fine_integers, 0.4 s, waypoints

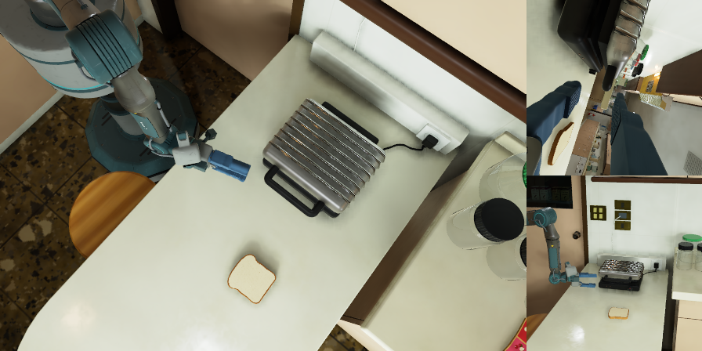R 691 -22 127, 95 31 -5, 4 2 100, 52. Camera 919 -254 1163, -16 23 -96, 78 63 2
69147,-2209,12691,10700,14788,14007,5200

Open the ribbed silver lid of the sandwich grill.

76429,679,11760,10082,14028,14545,5200
